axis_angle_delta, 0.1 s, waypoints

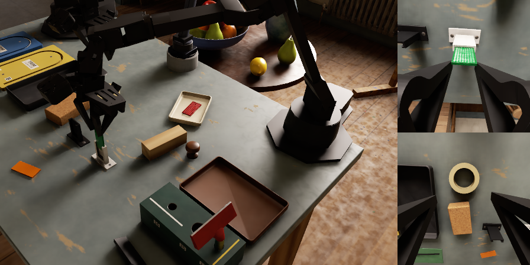R 283 -52 143, -5 0 -100, 2 100 0, 66. L 468 133 103, 18 -2 -98, 12 99 1, 27. Camera 847 665 641, -62 -43 -65, -60 80 5

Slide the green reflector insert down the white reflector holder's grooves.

right position: 0.0 0.0 -0.1; rotation: 0.94 0.26 -0.21 0.1
left position: 0.0 0.0 -0.8; rotation: -0.88 0.33 0.34 0.1; gripper: 2.4
